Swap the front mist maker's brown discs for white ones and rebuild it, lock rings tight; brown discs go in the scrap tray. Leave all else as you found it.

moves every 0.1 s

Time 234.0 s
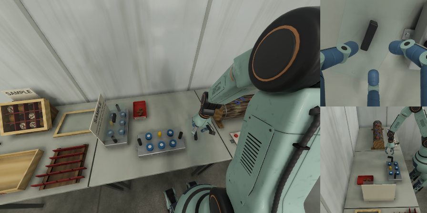C550 R557655331500600499402500517048t500468646i528516647m472516646e550519283

R502516499501491499500
R500506500
R500501500500500500500
hold
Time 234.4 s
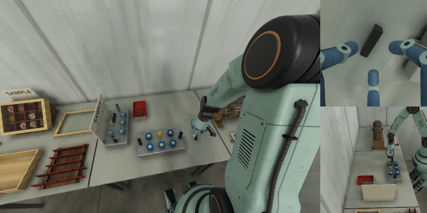C550 R558659331500600500400500509048t500468646i528516647m472516646e551521287

hold
R500515500500499500500i499499499
R501528500t500505499i492495497m507496498
R501529501500499500500t500503500i498499500m503499500
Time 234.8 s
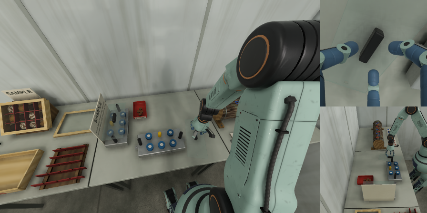C550 R558665331500600500400500508046t500469646i526515646m473515646e551524292

R501521500t500507498i490495497m510495497
R500512499t500499501i501501501m499501501
Rt500499501i502501501
hold
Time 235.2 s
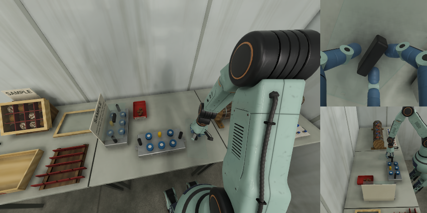C550 R558671331500600500400500508039t500471646i523513646m477514646e552528297

Rt500505501i497498501m504498501
Rt500512500i491494500m510494500
Rt500507500i495497500m505497500
Rt500507498i491495497m508495497
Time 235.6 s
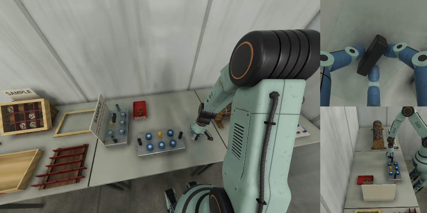C550 R558671331500600500400500508026t500480647i519511647m482511647e552528297

Rt500513494i482490491m517490491
Rt500521489i474485484m525485484
R500499500t500521489
R500493500t500522489i486487490m514487490
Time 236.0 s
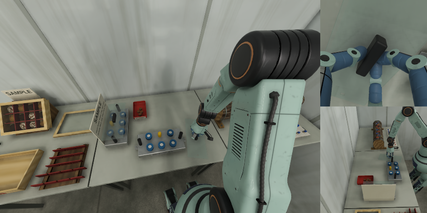C550 R558671331500600500400500508010t500482646i506508642m493508642e552528297

R500485500t500522488i490486492m511487492
R500481500i491486492m510486492
R500480500t500520489i491485491
R500487500t500520490i493485492m508485492
